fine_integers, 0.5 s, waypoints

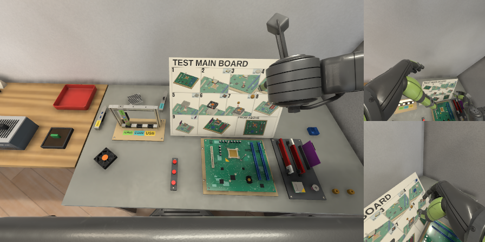R 420 -244 273, 56 9 -82, 23 -97 6, 19, tips 15 23 125, 15 70 125, 6 44 74, -10 40 66, -21 39 60. L 426 154 617, -3 -77 -64, -99 -6 12, 96, tips 15 12 123, 21 -106 124, 4 -106 125, -13 -107 122, -28 -104 102. Base. Head 0 56. Camera 92 2 587, 56 0 -83, 0 -100 0
41981,-24425,27331,-29604,-3777,-9244,1868,1460,2326,12467,1544,7033,12534,594,4355,7423,-963,3987,6604,-2146,3879,5967,42551,15445,61660,17720,-15805,7027,9600,1502,1197,12309,2111,-10564,12424,397,-10617,12530,-1256,-10692,12153,-2814,-10436,10223,0,0,0,5,9793

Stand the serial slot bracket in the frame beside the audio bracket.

42029,-24514,27280,-29586,-3779,-9250,1871,1504,2293,12476,1441,6983,12528,568,4383,7345,-966,3979,6603,-2101,3894,5916,42570,15377,61691,17722,-15812,7025,7314,1500,1195,12310,1535,-10558,12422,544,-4533,8595,-1104,-4247,8719,-2203,-4837,9306,18,-24,0,4,9793
